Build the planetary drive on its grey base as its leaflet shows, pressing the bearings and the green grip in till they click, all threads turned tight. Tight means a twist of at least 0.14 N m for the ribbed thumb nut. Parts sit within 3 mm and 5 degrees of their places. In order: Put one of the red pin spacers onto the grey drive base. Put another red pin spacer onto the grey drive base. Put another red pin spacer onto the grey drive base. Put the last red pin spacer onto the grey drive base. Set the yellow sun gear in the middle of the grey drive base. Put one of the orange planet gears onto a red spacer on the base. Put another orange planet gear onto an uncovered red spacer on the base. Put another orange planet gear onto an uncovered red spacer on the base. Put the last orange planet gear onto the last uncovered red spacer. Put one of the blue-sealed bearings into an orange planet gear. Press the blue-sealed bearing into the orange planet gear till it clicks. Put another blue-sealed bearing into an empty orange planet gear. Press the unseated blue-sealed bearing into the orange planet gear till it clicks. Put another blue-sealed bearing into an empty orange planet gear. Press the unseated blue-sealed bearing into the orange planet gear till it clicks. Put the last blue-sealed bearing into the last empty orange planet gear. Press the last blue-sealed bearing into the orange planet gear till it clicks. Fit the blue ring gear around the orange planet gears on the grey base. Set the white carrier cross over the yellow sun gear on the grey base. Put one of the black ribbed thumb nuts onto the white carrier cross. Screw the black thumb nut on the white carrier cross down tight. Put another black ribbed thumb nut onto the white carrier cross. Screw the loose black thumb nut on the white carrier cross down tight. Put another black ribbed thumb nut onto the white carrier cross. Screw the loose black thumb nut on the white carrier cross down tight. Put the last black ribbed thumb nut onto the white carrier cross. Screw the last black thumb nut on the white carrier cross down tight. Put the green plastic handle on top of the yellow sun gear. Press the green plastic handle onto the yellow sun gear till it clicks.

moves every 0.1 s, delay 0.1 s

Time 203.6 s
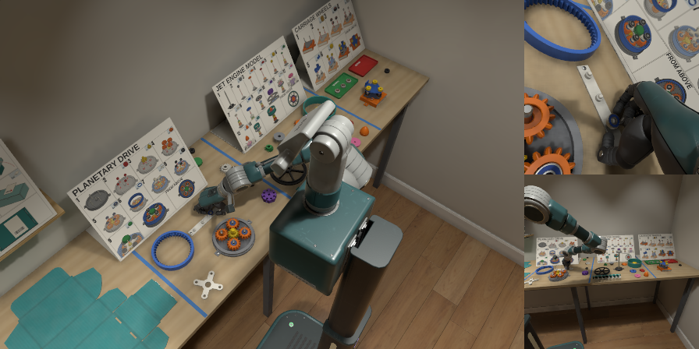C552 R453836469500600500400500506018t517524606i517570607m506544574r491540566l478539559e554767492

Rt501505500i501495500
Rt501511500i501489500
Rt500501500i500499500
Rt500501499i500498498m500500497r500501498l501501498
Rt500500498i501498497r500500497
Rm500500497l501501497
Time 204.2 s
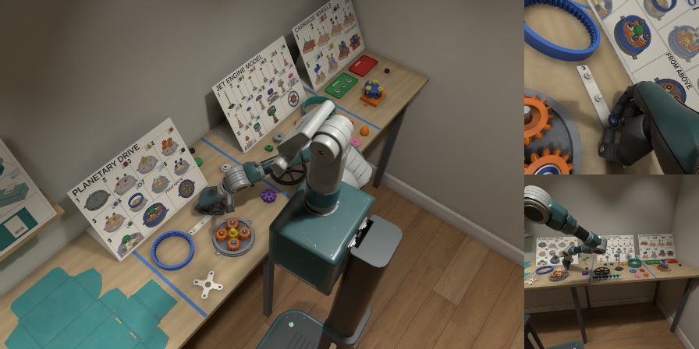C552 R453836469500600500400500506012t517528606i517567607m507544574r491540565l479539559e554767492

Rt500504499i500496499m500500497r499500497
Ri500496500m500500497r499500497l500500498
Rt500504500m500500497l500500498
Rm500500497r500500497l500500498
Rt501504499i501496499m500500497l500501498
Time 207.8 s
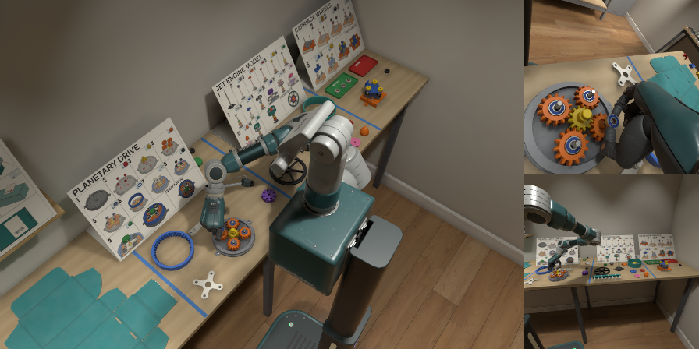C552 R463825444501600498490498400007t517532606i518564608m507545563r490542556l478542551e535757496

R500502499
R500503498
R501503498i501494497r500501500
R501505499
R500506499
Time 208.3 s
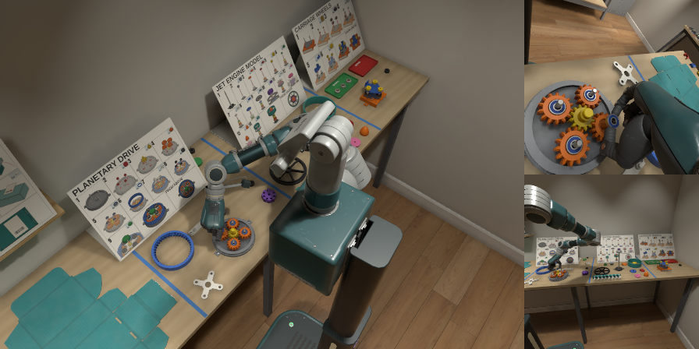C552 R463826444501600498490499400007t517532606i518564607m507545563r490543556l478542551e535758496

R500508498
R500508499
R500505499
hold
hold
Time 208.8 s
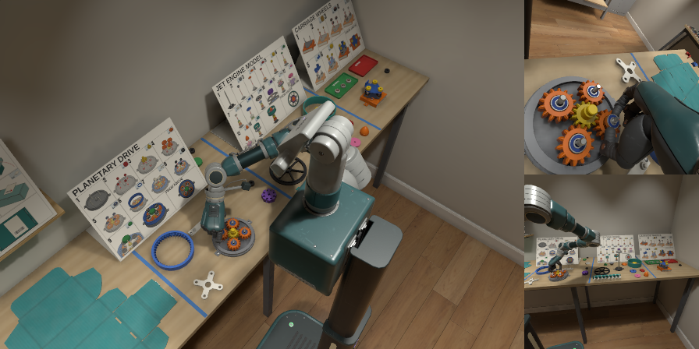C552 R463829444501600498490499400008t517531606i518563607m507545563r490543556l478542551e534759495

Rt500502499i500498499
Rt500500501i500499500
R501501499t500499500i500501500
Rt500498500i500502500
Rt500497500i500502500
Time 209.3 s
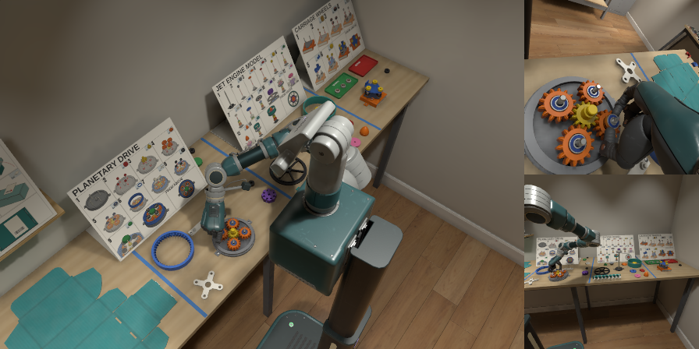C552 R463829444501600498490499400008t517531606i518564607m507545563r490543556l478542551e534759495

Ri500502500
hold
Rt500498501
R500498499
R500493499501500501500
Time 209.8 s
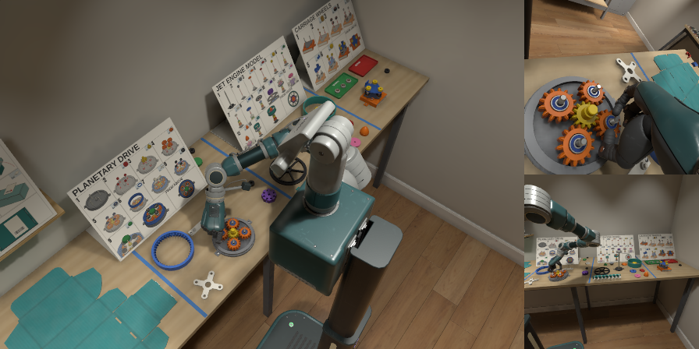C552 R463829444501600498490499400012t517528605i518566607m507545563r490543556l478542551e534759495

R500491499501500502500t500504501i500497501m500499512r500497510l501497509
Ri500496501
Ri500496501
Rt500503499i500495500
Rt500502500
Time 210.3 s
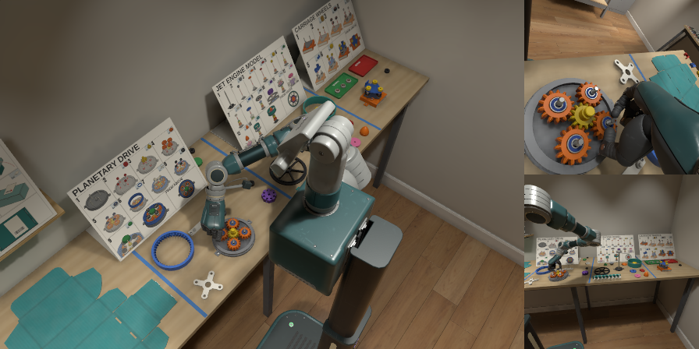C552 R463827444500600499490499400007t517531607i518563608m507543574r490540565l479539559e535758496

hold
Rt500498500
Rt501502498i501496498m500500498r500500499l500501498
R501502498t500500499i500499500m499500500r499500500l500501500
R501507498t500503499i500497499m500500499r500500499l500500499
R500511499t500500501i500502501m500500501r500500501l500500501
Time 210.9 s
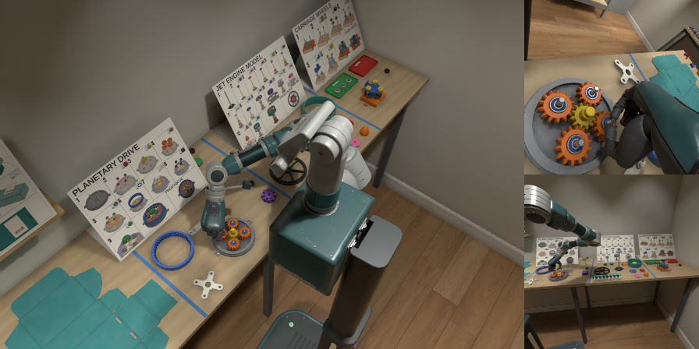C552 R463828444500600499490499400002t518534605i519558607m506544574r490540565l479539559e535758496

R500512499i500502501
R501515500t500500501
R501519500i499503503
R501521500t500500502i499501502r500500499
Rt500503501i500497502m500500497r500500497l501500498
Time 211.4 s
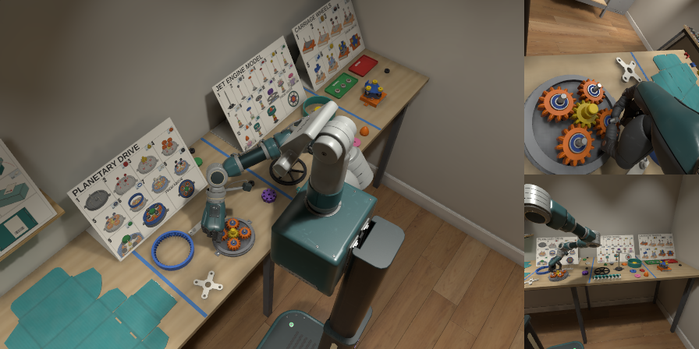C552 R463830444499600499490499400000t518536603i519559604m506544574r490540566l478539560e535760494

Rt500505500i500495501
Rm500500497r500500497l501500497
Rm500500497r500500497
Rt500504502m500500497r500500497l501500497
R502515500t500502501i500498501m500500499r500500499l500500499
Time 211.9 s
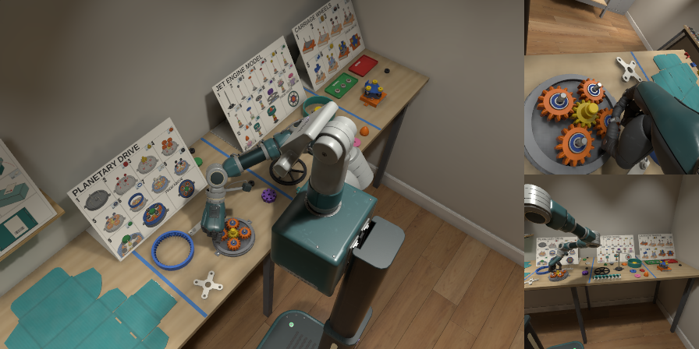C552 R463830444499600499490498400000t518537601i519557602m507544570r490540562l479539557e534760494

R502510500t500499500i500499500m500500502r500500502l500500501
R502501499i500501500r500500502
R502488499t500497501i500502500e502490506
R501474499t500498501l500500501e503486508
R501467499t500497501i500501501r500500501e503485508
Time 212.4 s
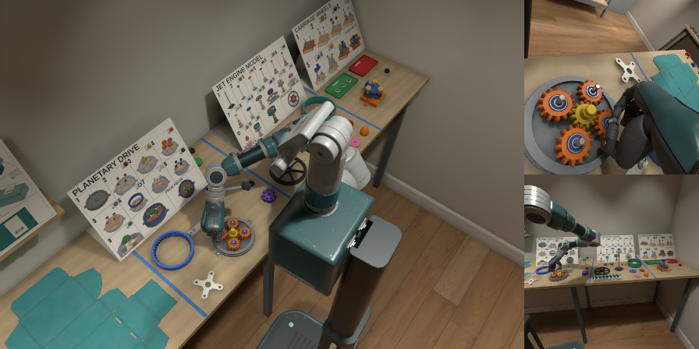C552 R463827444500600499490499400001t518535602i519559602m507544571r490540563l479539557e535759495

R502472499t500497502i499502503m500500502r500500502l500500502
R501480499t500496503i499503504
R500488498t500497504i499504504r500500502
Rm500500501
R500499499
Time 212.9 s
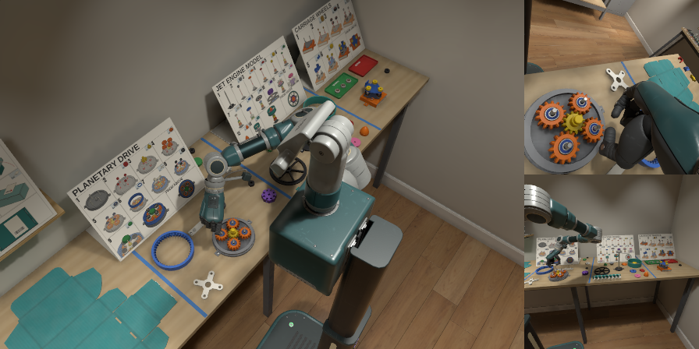C552 R463816444500600499490499400008t518531605i518563607m507544573r490540565l479539559e536753498

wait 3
Ri500501501
Rt500497504i498505506
Rt500486514i497517516
Rt501470518i497532517
Rt499468513i499535509
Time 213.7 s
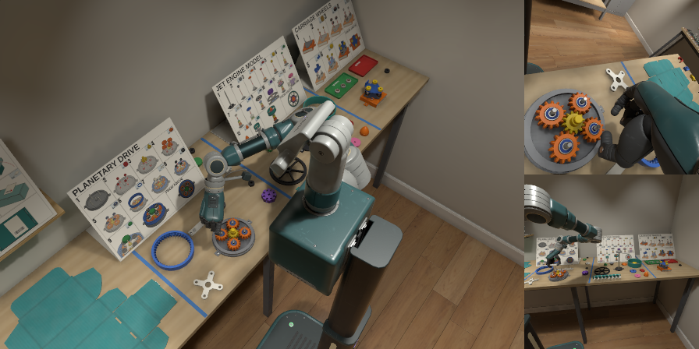C552 R463816444500600499490499400016t518526612i516570615m507544574r490540566l479539559e536753498

Rt499473503
Rt497485499i501510498
Rt497492498
Rt498496499
hold
hold
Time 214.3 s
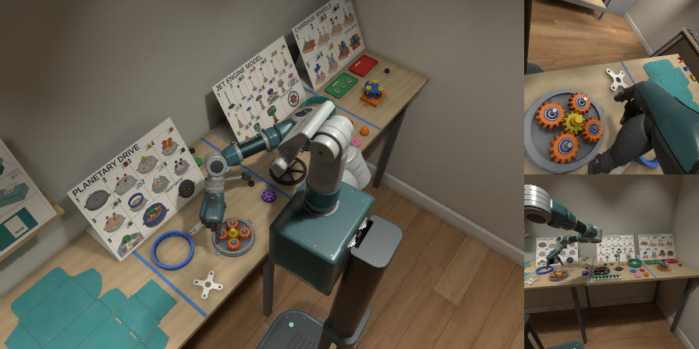C552 R463816444500600499490499400071t515488623i515604624m507544574r490540566l479539559e536753498

hold
R500497499t500507502i500498501
R499494499t500513501i499493501
R495491499t500516501i499488501
R490489499t500512500i500487500
R484489500t500511500i500489500
R478491500501500500500t500512500i500489500
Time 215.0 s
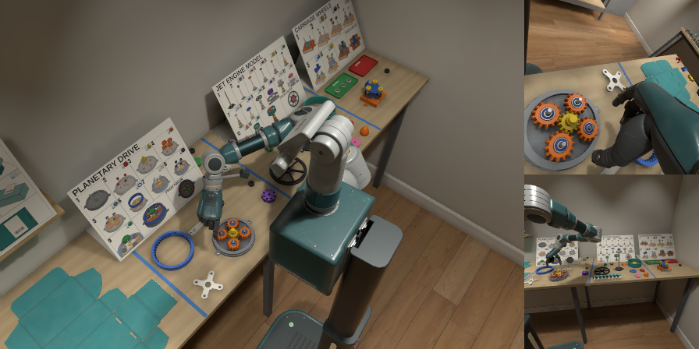C552 R462813445500600499490499400052t515502624i515594626m507544574r490540566l479539559e534752498

R472494501501499500500t500512500i500488500
R468495501t500511500i500488500
R467497501t500509500i500488500
R466499502501499500500t500508500i500495500
R466502502t500502500i500495500
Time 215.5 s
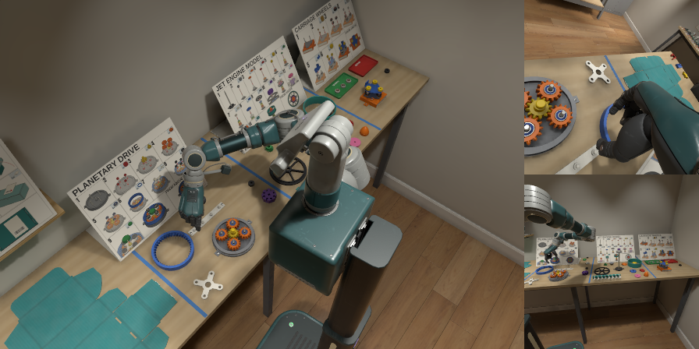C552 R446809446500600500491500400025t515519624i515574625m507544574r490540566l479539559e521752494

R466505501t500502500i500496500e468497483
R468509501501499501500
R471513501t501511497i501488497m500500499r500501499l500500499
R479518501t500502500i500497500m500500501r500501500l500500501
R487520500i500502500r500500501
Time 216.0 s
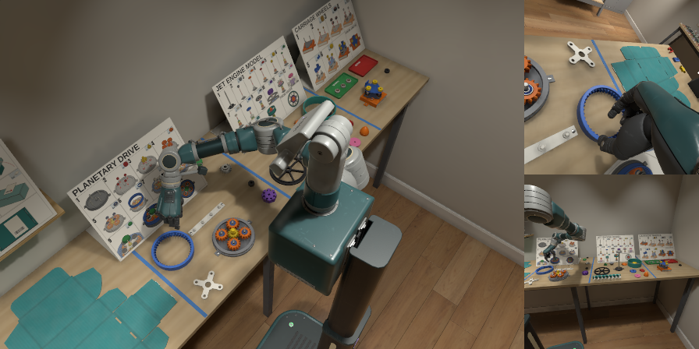C552 R429812447500600500493500400018t515523624i515568625m507544574r490540566l479539559e505752484

R494519500500499500500l500500501
R498516499
R500512498
R501508499
hold
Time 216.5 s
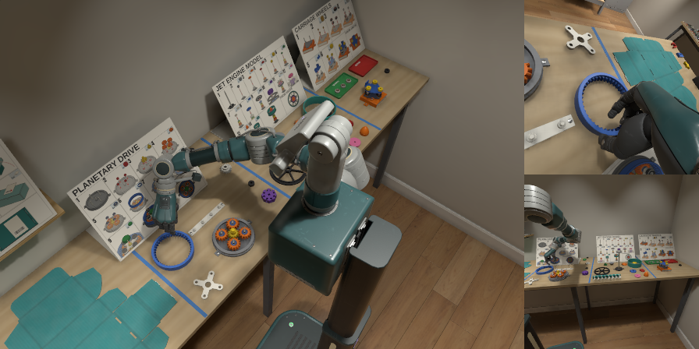C552 R424823448500600500494500400016t515525624i515568625m507544575r490540566l478539560e500756478

hold
R500500498
hold
hold
R499504499500499500500
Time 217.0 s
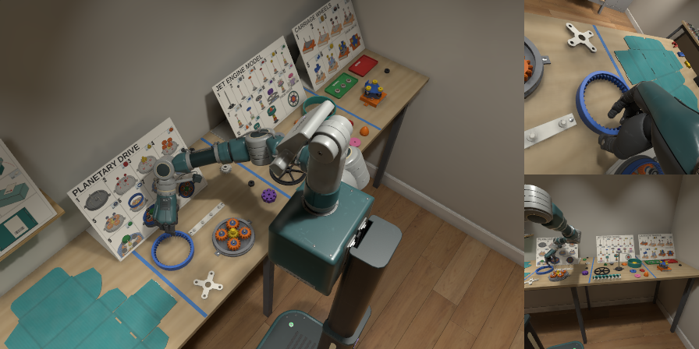C552 R424824448500600500494500400016t515525624i515568625m507544575r490540566l478539560e500756478

R497510499500498500500
R497516498500497500500
R498518498501497500500
R499515499
R500509499
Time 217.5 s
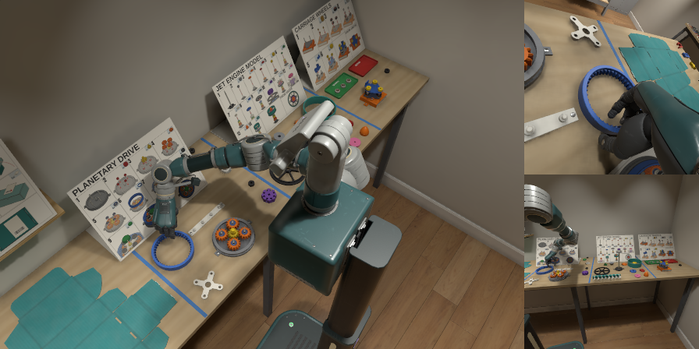C552 R423830448500600500498500400016t515525624i515568625m507544575r490540566l478539560e497758473

R501504499
R501501499
hold
Rt500506500i500496500
hold
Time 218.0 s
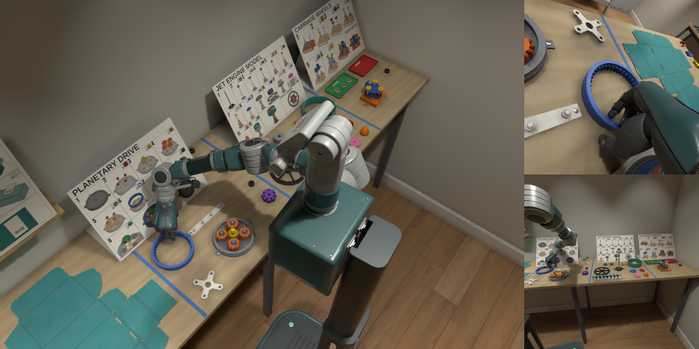C552 R423833448500600501498501400016t515525624i515568625m507544575r490540566l478539560e496759471

hold
Rt500505500i500496500
Rt500504500i500496500
Rt500504500i500496500
Rt500505500i500496500
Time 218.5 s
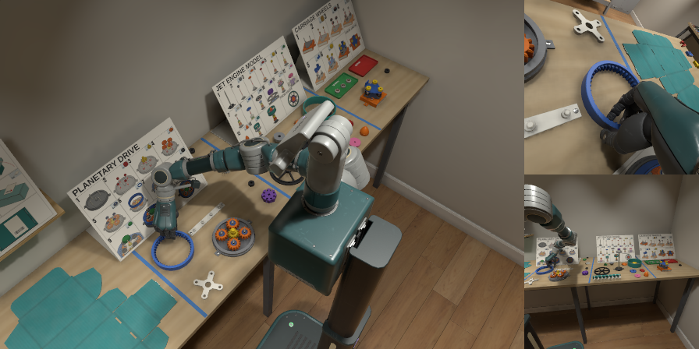C552 R423833448500600501498501400004t515534624i515562625m507544575r490540566l478539560e496759471

Rt500505500i500496500
Rt500503500i500501500
Rt501512496i502488496m500500498r500500498l500500499
Rt503524489i505476489m500500497r500500497l501500497
Rt505532483i507467483
Rt505528486i506471486m500500497r500500497
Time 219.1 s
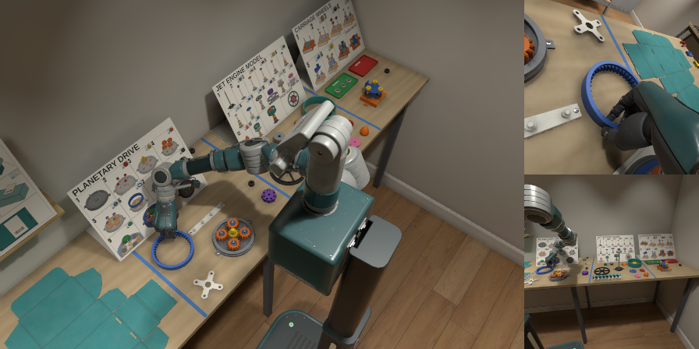C552 R423833448500600501498501400000t515538624i516559625m507544573r490540565l479539559e496759471

Rt503521491i504479491m500500497r500500497l501500497
Rt502513495i502486495m500500497
Rm500500497r500500497
Rm500500497r500500497l500500498
R501498499499500500500m500500497l500500498
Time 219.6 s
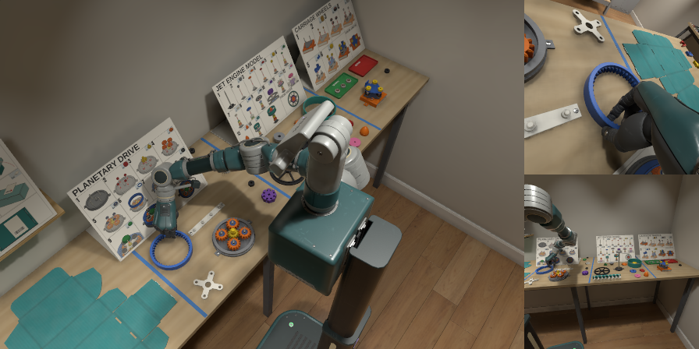C552 R423833448500600501498501400000t515538624i516559625m507544568r491540560l480539555e496759471

R501495499496500500500m500500497r499501497l500500498
R500493499494500501500
R500492499494500501500m500500497l500501499
R501491500495500500500
R501490499
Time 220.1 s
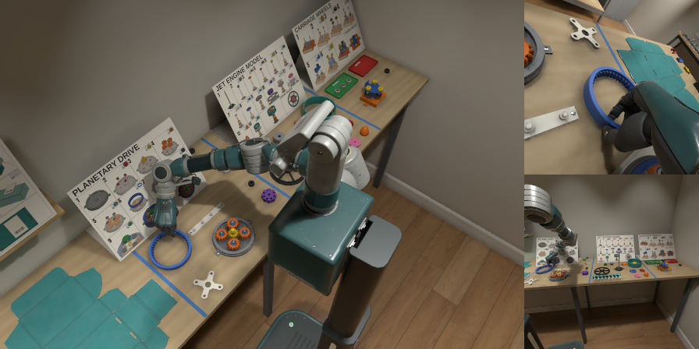C552 R423830448500600493498493400000t515538623i516559625m507544564r490540557l479540552e496759472

R500485499t502514495i503484494m500501499r500502499l500501499
R501480498t503517493i504481492e501491510
R505472500500495500500t503521491i504477490l500501499e500486512
R511464501500487500500t503524490i504474488r500501499
R525465503500476500500t503526488i502471485
